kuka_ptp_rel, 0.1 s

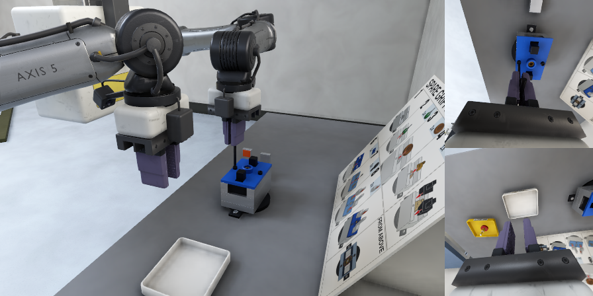R joints 89 67 -78 111 94 -101 44, 463 -367 186, 0 0 -100, -1 100 0, 19. L joints 96 0 -93 85 96 -88 -14, 474 -118 148, 0 0 -100, 99 -15 0, 5. Torso joints 282. Base. Camera 701 -684 390, -38 83 -40, 91 41 -2

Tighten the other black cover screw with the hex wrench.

L: PTP_REL {A1 0.55, A2 -0.02, A3 -0.65, A4 -0.03, A5 0.61, A6 0.54, A7 11.89}
L: GRIP(0.0)
